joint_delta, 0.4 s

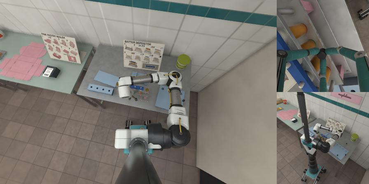R joints 78 12 -86 115 -117 105 169, 388 60 146, 31 -10 -95, -31 93 -20, 16, tips 0 -15 199, 11 6 198, -13 8 199. Torso joints 447. Base. Head 0 69. Camera 37 -4 1096, 36 0 -93, 0 -100 0

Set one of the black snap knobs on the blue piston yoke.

R548530566429663476412485t500517494i480489491m520484491 T501 B500500500
